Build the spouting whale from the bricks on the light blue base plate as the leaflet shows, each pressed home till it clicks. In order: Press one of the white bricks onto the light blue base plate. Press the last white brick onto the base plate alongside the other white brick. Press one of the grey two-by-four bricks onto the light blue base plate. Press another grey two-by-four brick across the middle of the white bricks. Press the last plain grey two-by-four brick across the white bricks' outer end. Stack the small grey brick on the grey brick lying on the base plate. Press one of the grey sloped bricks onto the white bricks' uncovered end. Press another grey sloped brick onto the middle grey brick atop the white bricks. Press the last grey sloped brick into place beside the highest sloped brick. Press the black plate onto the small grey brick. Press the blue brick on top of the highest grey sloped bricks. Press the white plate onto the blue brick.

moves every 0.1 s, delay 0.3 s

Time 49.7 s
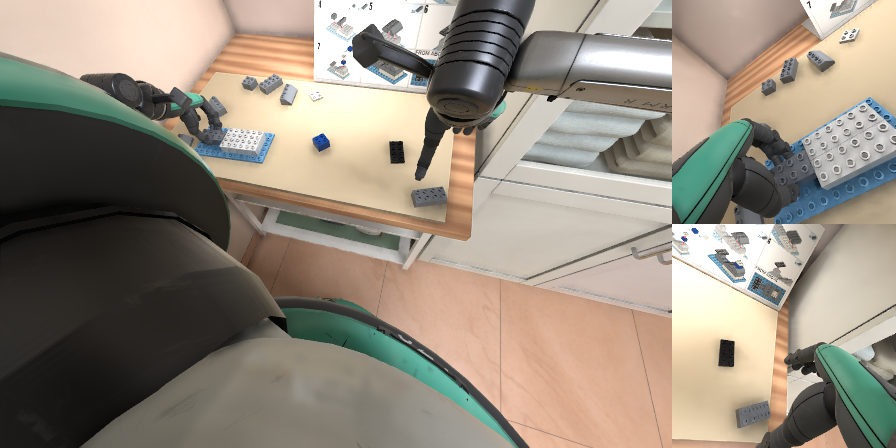C564 R534575319500600500556500583096t515488623i521606624m504606625r487607622l472604602e593523253 L412605367503600502483502401025t514474624i525434626m505433625r490457556l478458551e397575261

L500504500
L500507500
L500510500
L500513500t508459481i496524491
L500516500
L500516500t506459481i496522491
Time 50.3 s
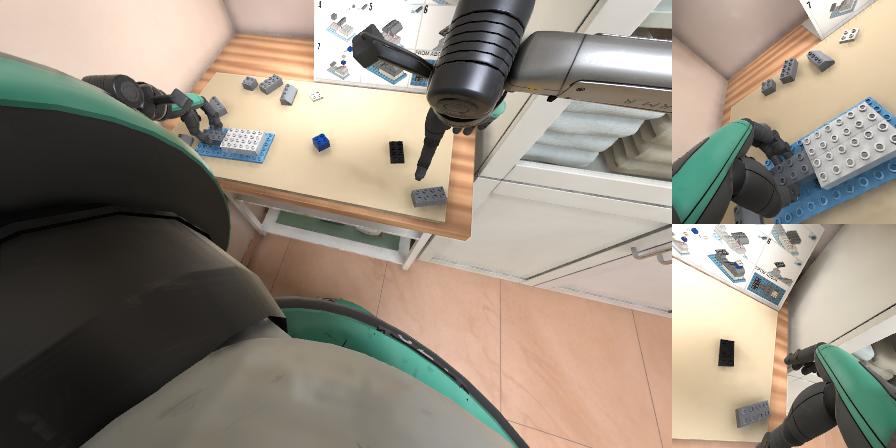C564 R534575319500600500556500583096t515488623i521606624m504606625r487607622l472604602e593523254 L412605367503600502483503402025t514474624i525435626m505433625r490457556l478458551e397575261

hold
hold
hold
R511502498 L499510500t503478494i498511497m500509497
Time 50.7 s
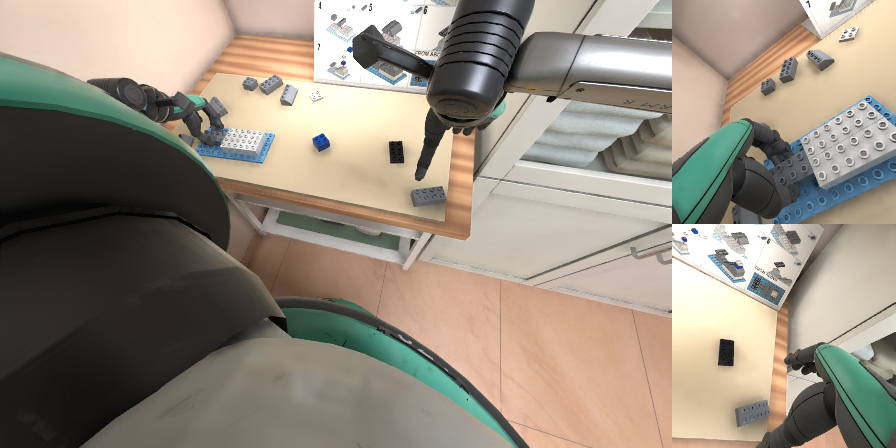C564 R534575319500600500556500583096t515488623i521606624m504606625r487607622l472604602e593523254 L412606368502600503483503402025t514474624i525435625m505434624r490457556l478458551e398576262

R525503493500501500500 L499504499t500499500i500500501m500500501
R538504487500502500500 L500503499t500501500i500499500m500499500
R546504483500503500500 L500503500t500501500i500499500m500499500
R551504480 L500502499t500501500i500498500m500498500
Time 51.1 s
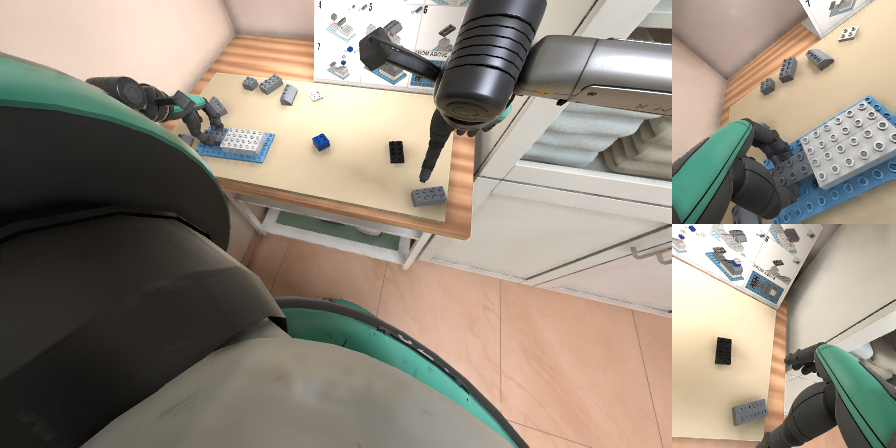C564 R537576318500600500556500583096t515488623i521606624m504606625r487607622l472604602e595523253 L412606368503600502483502402026t514475624i524434625m505433624r490457556l478458551e398576262

R552505480500502500500 L500499499t500502500i500497500m500497500
R551505481499502500500 L500489499t501508500i500491499m500490500r500502504l500502503
R551505481499503500500 L504477498500501500500t501512500i500486499m501485500r500501503l500501503
R551505480 L520474493500506500500t501515500i500484499m501483500r500502506l500501503
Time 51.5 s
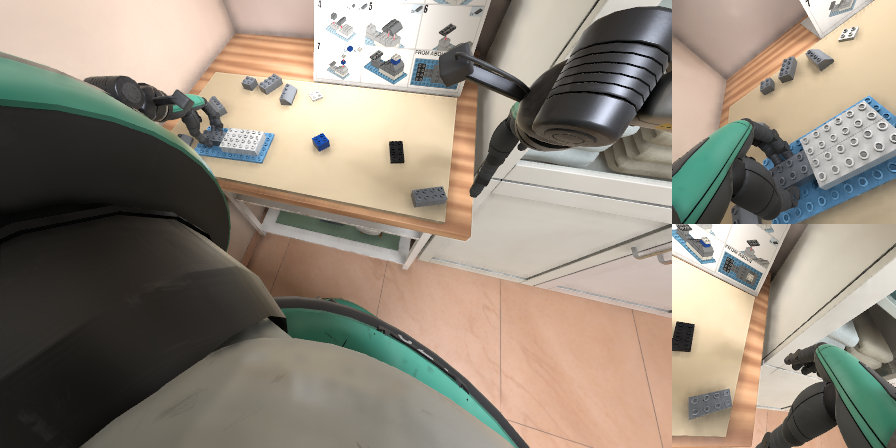C564 R557578310500600501558500581096t515488623i521606624m504606625r487607622l472604602e607523237 L412606367503600501483502401030t513477624i524432626m505431625r490457556l478458551e398576261

R552506479500503499500 L536480486500511500500t501516500i500484500m501483500l501502504
R552506480500503499500 L547489481500514500500t501516500i500484500m500484500r500500504
R552505480500503500500 L550496480500514500500m500490500r500500502l501501503
R551505480 L550499480499515500500t500505500m500497500r500500502e498498500
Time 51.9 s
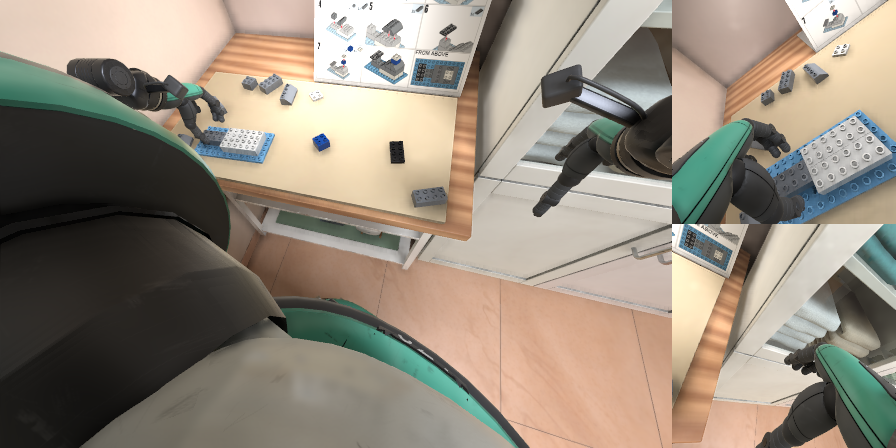C564 R578580302500600500561500579096t515488623i521606624m504606625r487607622l472604602e616525217 L418598365503600501478502403061t514491624i524416625m506414625r490459561l478459554e397574261

R551505480499502500500 L550500481499515500500r500500502l500500502e497497503
R551505480499503500500 L551500481500515500500r500500502e498497506
R552505481500503500500 L551499480500515500500r500501501l500500502
R551506480500502500500 L551499480500515500500r500501501
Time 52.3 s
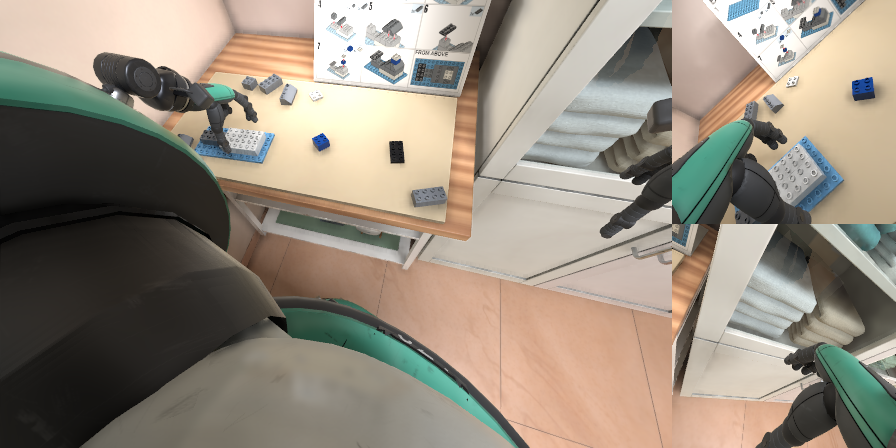C564 R600582294500600500564500577096t515488623i521606624m504606625r487607622l472604602e618526197 L438596357502600500457501409087t515504624i524403625m506402625r490459564l479461558e396574261

R551505480500502499500 L550500480500515500500
R547504482500503499500 L550500481500515500500
R542504484 L550500481500515500500
R533503488500502500500 L550499481500515499500
